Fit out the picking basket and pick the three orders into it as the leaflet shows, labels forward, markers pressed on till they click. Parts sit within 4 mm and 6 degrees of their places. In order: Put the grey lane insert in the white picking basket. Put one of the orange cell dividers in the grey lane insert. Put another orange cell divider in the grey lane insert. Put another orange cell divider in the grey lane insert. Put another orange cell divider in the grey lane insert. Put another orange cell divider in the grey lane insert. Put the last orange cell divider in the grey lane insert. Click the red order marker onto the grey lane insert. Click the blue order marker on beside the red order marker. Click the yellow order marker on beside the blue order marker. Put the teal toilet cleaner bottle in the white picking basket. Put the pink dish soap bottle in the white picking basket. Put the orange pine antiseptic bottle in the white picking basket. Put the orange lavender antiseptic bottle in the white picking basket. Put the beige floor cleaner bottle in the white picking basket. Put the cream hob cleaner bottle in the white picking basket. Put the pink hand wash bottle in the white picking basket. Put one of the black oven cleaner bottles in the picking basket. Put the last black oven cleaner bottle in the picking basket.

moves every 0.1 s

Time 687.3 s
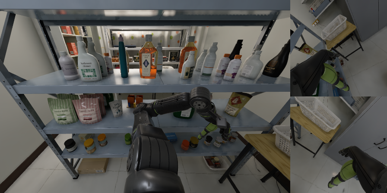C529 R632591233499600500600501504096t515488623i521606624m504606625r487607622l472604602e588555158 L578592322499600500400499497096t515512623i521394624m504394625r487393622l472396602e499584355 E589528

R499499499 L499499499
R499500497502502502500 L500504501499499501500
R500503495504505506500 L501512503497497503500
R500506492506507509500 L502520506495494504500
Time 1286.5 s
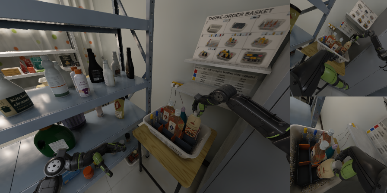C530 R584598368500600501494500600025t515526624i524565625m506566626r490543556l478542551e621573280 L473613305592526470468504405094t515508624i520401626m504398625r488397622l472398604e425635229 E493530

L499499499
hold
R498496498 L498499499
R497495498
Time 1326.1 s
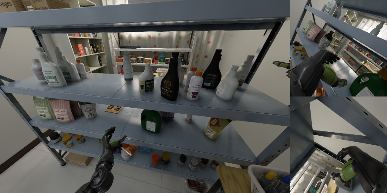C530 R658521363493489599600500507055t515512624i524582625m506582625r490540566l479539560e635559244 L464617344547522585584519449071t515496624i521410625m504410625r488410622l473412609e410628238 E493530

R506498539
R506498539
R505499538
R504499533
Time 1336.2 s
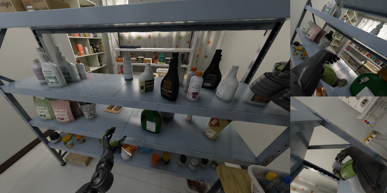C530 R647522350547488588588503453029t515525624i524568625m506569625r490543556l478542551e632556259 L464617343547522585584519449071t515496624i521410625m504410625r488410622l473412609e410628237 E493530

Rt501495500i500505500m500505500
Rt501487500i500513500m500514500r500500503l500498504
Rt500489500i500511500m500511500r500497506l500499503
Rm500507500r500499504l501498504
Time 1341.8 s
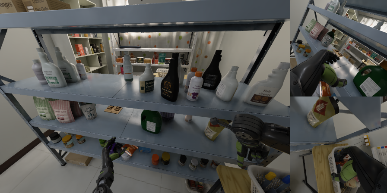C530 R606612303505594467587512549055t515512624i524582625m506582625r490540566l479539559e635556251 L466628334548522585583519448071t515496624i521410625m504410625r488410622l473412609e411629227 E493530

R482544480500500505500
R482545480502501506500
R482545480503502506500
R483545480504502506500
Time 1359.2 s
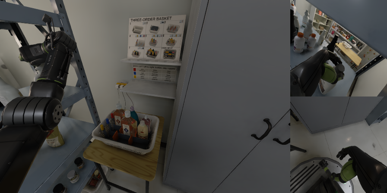C530 R558740249449586506579545542055t515512624i524582625m506582625r490540566l479539559e592624209 L371518374436541566572500570026t514475624i524434625m506433625r490458556l478458551e430543299 E493530

L513497488
L518497486
L524495485500501501500
L530494486500503501500
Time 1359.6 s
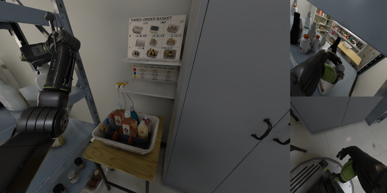C530 R558740249449586506579545542055t515512624i524582625m506582625r490540566l479539559e593624209 L380517368437540567573500568026t514475624i524434625m506433625r490458556l478458551e430552300 E493530

L534493488500505500500
L538491492500507500500
L540491498500508500500e512503502
L541492504500510500500
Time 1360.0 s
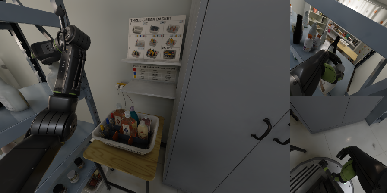C530 R558741249449586506579545542055t515512624i524582625m506582625r490540566l479539559e592625209 L397515367445540573580500560026t514475624i524434625m506433625r490458556l478458551e435556302 E493530

L540494509500513500500
L538498512499515500500
L536502515500516500500
L532508515500517500500e503512500
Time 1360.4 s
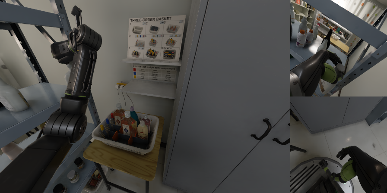C530 R558741249449586506579545542055t515512624i524582625m506582625r490540566l479539559e592624209 L414516374464541584592500540026t514475624i524434625m506433625r490458556l478458551e442558302 E493530

L529515513500517500500e498519499
L525522510500517500500e497527498
L523528508500517500500
L521533506500517500500
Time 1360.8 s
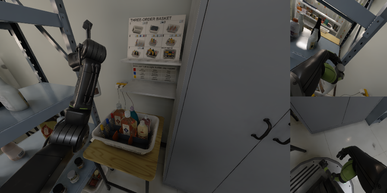C530 R558740249449586506579545542055t515512624i524582625m506582625r490540566l479539559e592624209 L427527379486541590599500515026t514475624i524434625m506433625r490458556l478458551e441569302 E493530

L519537504500517500500
L516538502501516500500e493540489
L514538501501515500500e481536486
L512534501500514500500e472526486
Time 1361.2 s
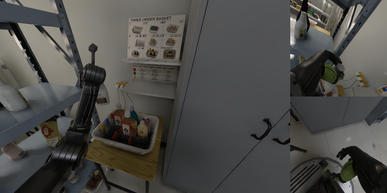C530 R558741249449586506579545542055t515512624i524582625m506582625r490540566l479539559e592624209 L435545381508540591600500491026t514475624i524434625m506433625r490458556l478458551e437587297 E493530

L510530501500512500500e470518487
L508524500500510500500e474512488
L507519500500508500500e478508490
L505513499500506500500t504481495r500499500e483505492
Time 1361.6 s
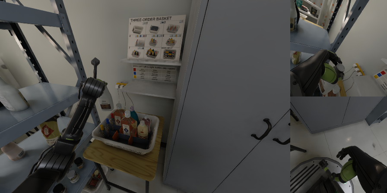C530 R558740249449586506579545542055t515512624i524582625m506582625r490540566l479539559e592624209 L439556382521540589597500477026t514475624i524434625m506433625r490458556l478458551e426593292 E493530

L503508499
L501502499500502500500
L501500498
hold
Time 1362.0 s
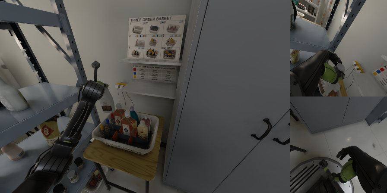C530 R558740249449586506579545542055t515512624i524582625m506582625r490540566l479539559e592624209 L440558382523541588597500474026t515475624i524434625m506433625r490457556l478458551e424594290 E493530

hold
hold
hold
hold
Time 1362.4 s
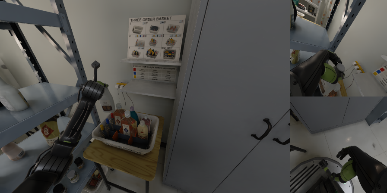C530 R558740249449586506579545542055t515512624i524582625m506582625r490540566l479539559e592624209 L440558382523541588597500474026t515475624i524434625m506433625r490457556l478458551e424594290 E493530

hold
hold
hold
L500501498500501500500
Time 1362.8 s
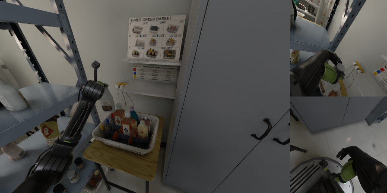C530 R558740249449586506579545542055t515512624i524582625m506582625r490540566l479539559e592624209 L440558382523541588597500474026t515475624i524434625m506433625r490457556l478458551e424594290 E493530

L499505498500502500500t502481495
L498511498500503501500
L499516498501505501500
L499523500501507501500
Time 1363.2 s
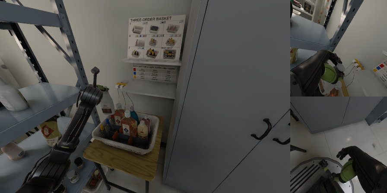C530 R558741249449586506579545542055t515512624i524582625m506582625r490540566l479539559e592624209 L440565382529541587595501468026t515475624i524434625m506433625r490457556l478458551e422598287 E493530

L500528501500507501500e489516484
L500532503500507501500e489516483
L501535505500508501500e491516483
L501536508500507502500e493515485
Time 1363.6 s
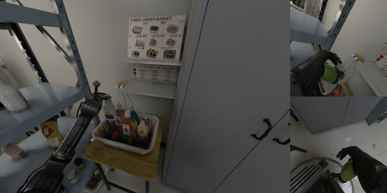C530 R558741249449586506579545542055t515512624i524582625m506582625r490540566l479539559e592624209 L441580384537542583591503458026t515475624i524434625m506433625r490457556l478458551e418606280 E493530

L502533509500506501500e497512488
L502527509500505501500e500508492
L503521509501503501500e501505496
L503517509501502500500
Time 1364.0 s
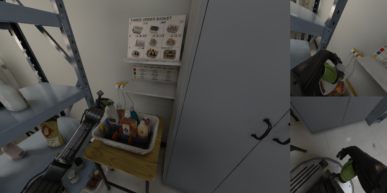C530 R558740249449586506579545542055t515512624i524582625m506582625r490540566l479539559e592624209 L442593389542542580588504452026t515475624i524434625m506433625r490457556l478458551e417610276 E493530

L502512508500501500500
L501506505
L501502502
L501500500
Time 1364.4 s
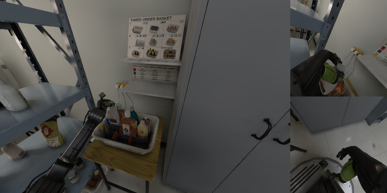C530 R558740249449586506579545542055t515512624i524582625m506582625r490540566l479539559e592624209 L443596391543542580587504452026t515475624i524434625m506433625r490457556l478458551e419610277 E493530

hold
hold
hold
hold
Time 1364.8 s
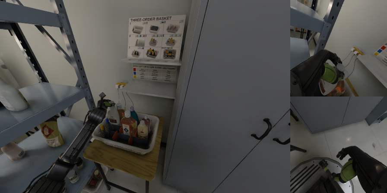C530 R558740249449586506579545542055t515512624i524582625m506582625r490540566l479539559e592624209 L443596391543542580587504452026t515475624i524434625m506433625r490457556l478458551e419610277 E493530

L500500498
L500502498
L500505497
L501508497t501480494i498509498
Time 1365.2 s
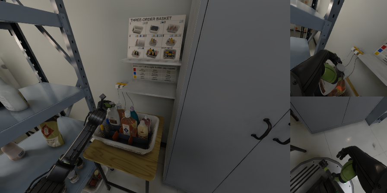C530 R558740249449586506579545542055t515512624i524582625m506582625r490540566l479539559e592624209 L443599391543542580587504451026t515475624i524434625m506433625r490457556l478458551e419611276 E493530

L501512496
L500516497
L500519497500501500500
L500523498
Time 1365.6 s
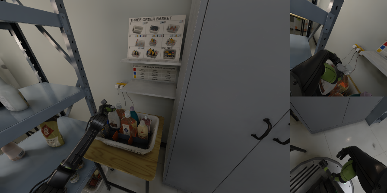C530 R558740249449586506579545542055t515512624i524582625m506582625r490540566l479539559e592624209 L443607390543543579587504451026t514475624i523433625m505433625r490457556l478458551e420614273 E493530

L500524499e501506493
L500525499499500500500
L500521500
L500520501499500501500
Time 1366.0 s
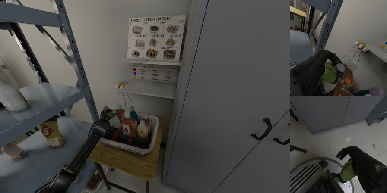C530 R558741249449586506579545542055t515512624i524582625m506582625r490540566l479539559e592624209 L443619391543544579587503451026t514474624i523433625m505433625r490457556l478458551e422617270 E493530

L500515501
L501511500499500500500
L500506499
L500504499
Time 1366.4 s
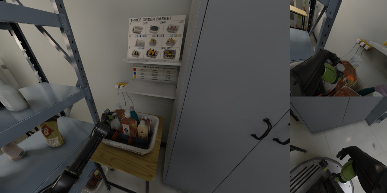C530 R558741249449586506579545542055t515512624i524582625m506582625r490540566l479539559e592624209 L443624391543545578587503451026t514474624i523433625m505433625r490457556l478458551e423618270 E493530

hold
hold
Lt503481495m501510496
hold
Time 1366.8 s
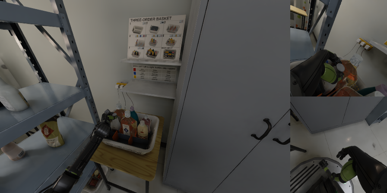C530 R558741249449586506579545542055t515512624i524582625m506582625r490540566l479539559e592624209 L444624391543545578587503451026t514475624i523433625m506433625r490457556l478458551e423619270 E493530

hold
L499499499
L499500499
L500502498500499500500
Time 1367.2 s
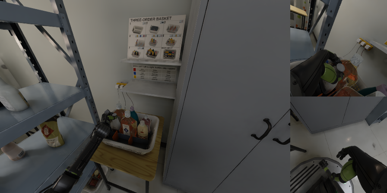C530 R558741249449586506579545542055t515512624i524582625m506582625r490540566l479539559e592624209 L443625391543545578587503451026t514475624i523434625m507433625r490457556l478458551e424619270 E493530

L500503498
L500502498
L500500499
L500499499
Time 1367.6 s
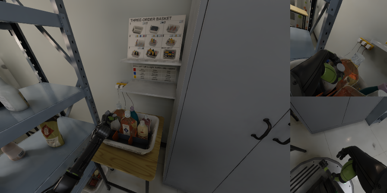C530 R558741249449586506579545542055t515512624i524582625m506582625r490540566l479539559e592624209 L443627391542545579587503451026t515475624i523434625m507433625r490457556l478458551e424619269 E493530

hold
hold
L500500499
L500502499
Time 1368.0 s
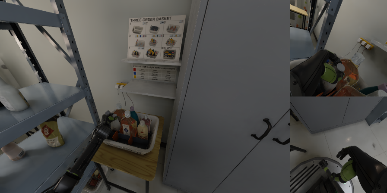C530 R558741249449586506579545542055t515512624i524582625m506582625r490540566l479539559e592624209 L443627391542545579587503451026t515475624i523434625m507433625r490457556l478458551e424619269 E493530

hold
hold
L500498499500500500500
hold
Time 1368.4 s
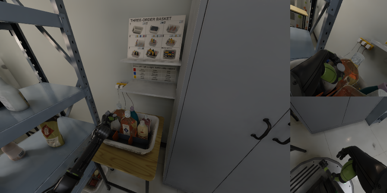C530 R558741249449586506579545542055t515512624i524582625m506582625r490540566l479539559e592624209 L443627391542545579587503451026t515475624i523434625m507433625r490457556l478458551e424620269 E493530

hold
hold
hold
hold
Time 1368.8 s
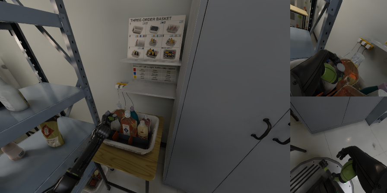C530 R558741249449586506579545542055t515512624i524582625m506582625r490540566l479539559e592624209 L443627391542545579587503451026t515475624i523434625m507433625r490457556l478458551e424620269 E493530

hold
hold
Lt501482495i500508498
L500499499t500491498i500504499m499504498
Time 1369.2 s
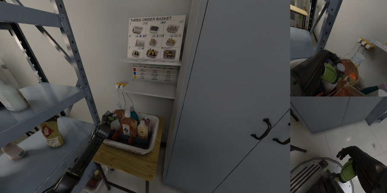C530 R558741249449586506579545542055t515512624i524582625m506582625r490540566l479539559e592624209 L443627391542545579587503451026t515475624i524434625m507433625r490457556l478458551e424620269 E493530

Lt500501500i499500500m500499500
Lt500502500i499498500m500498500
Lt500504500i500496500m501496500
Lt500511500i500488500m500488500r500501502l500501502
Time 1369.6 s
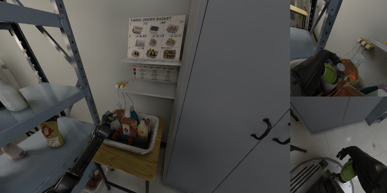C530 R558741249449586506579545542055t515512624i524582625m506582625r490540566l479539559e592624209 L443627391542545579587503451034t515478624i523430626m507429625r490457556l478458551e424620269 E493530

Lt500509500i500487499r500502504l500501503
Li500492500m499493500r500502507l501502506
Li501498500l500500504
Ll500500502
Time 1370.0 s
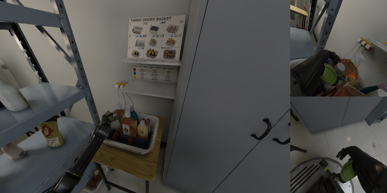C530 R558741249449586506579545542055t515512624i524582625m506582625r490540566l479539559e592624209 L444627391542545579587503451051t515486624i524419625m506420625r490459563l478460556e424620269 E493530

Lr500500502l500500502
L496496494i500501500r500500502
L492490486
L488485479r500500501l501500501
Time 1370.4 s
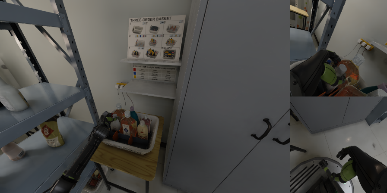C530 R558741249449586506579545542055t515512624i524582625m506582625r490540566l479539559e592624209 L441624387542545579587503452051t515486624i524420625m506420625r490459565l478460558e422620267 E493530

L487482476r500501501l501500501
L487482477
L489484480l500501501
L493489487
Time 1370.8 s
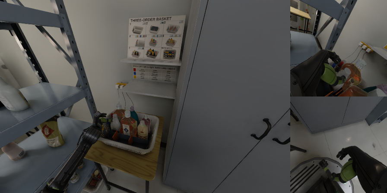C530 R558741249449586506579545542055t515512624i524582625m506582625r490540566l479539559e592624209 L436617378542545579587503452051t515486624i524420625m506420625r490460566l479461559e415621260 E493530

L497495495
hold
hold
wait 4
L499500501
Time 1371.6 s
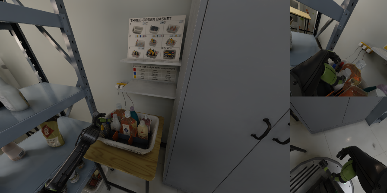C530 R558741249449586506579545542055t515512624i524582625m506582625r490540566l479539559e592624209 L436617377542545579587503451051t515486624i524420625m506420625r490460566l478461559e414621259 E493530

hold
L500499500
hold
R499499500500499500500 L499497497500499500500e496498499
R498500498500496500500 L495491489501497500500
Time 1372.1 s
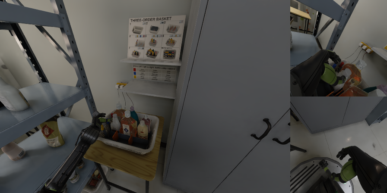C530 R558741249449586506579545542055t515512624i524582625m506582625r490540566l479539559e592624209 L436616377542545579588503452051t515486624i524420625m506420625r490460566l478461559e413621259 E493530

R496500497499492501500 L490484481502494500500
R494500496498488501500 L487480475503489500500
R492499496498486501500 L486477471504485500500
R492500496498486501500 L487479469504484500500e508510488
